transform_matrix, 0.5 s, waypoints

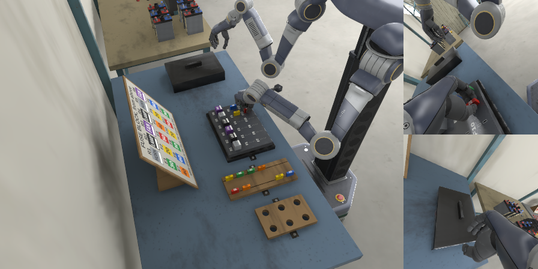R 382 -450 167, 0 1 -100, 83 -56 0, 30, tips 15 25 124, 21 69 125, 4 69 125, -12 70 122, -28 72 109. L 383 -90 57, 1 -3 -100, 3 100 -3, 3, tips 15 -38 124, 24 -57 125, 5 -56 125, -10 -43 56, -22 -42 51. Base. Camera 785 795 993, -13 -65 -75, -95 29 -8
right matrix: 0.562 0.827 0.002 0.382 0.827 -0.562 0.008 -0.450 0.008 -0.003 -1.000 0.167; gripper: 0.030; thumb: 0.015 0.025 0.124; index: 0.021 0.069 0.125; middle: 0.004 0.069 0.125; ring: -0.012 0.070 0.122; little: -0.028 0.072 0.109
left matrix: -0.999 0.033 0.005 0.383 0.033 0.999 -0.029 -0.090 -0.006 -0.029 -1.000 0.057; gripper: 0.003; thumb: 0.015 -0.038 0.124; index: 0.024 -0.057 0.125; middle: 0.005 -0.056 0.125; ring: -0.010 -0.043 0.056; little: -0.022 -0.042 0.051
base: 0.000 0.000 0.000

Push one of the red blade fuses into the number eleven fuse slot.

right matrix: 0.562 0.827 0.001 0.383 0.827 -0.562 0.008 -0.450 0.007 -0.003 -1.000 0.167; thumb: 0.015 0.024 0.124; index: 0.021 0.070 0.126; middle: 0.004 0.070 0.125
left matrix: -0.999 0.033 0.000 0.383 0.033 0.999 -0.020 -0.090 -0.001 -0.020 -1.000 0.073; gripper: 0.012; thumb: 0.014 -0.033 0.125; index: 0.024 -0.062 0.125; middle: 0.005 -0.061 0.125; ring: -0.011 -0.042 0.056
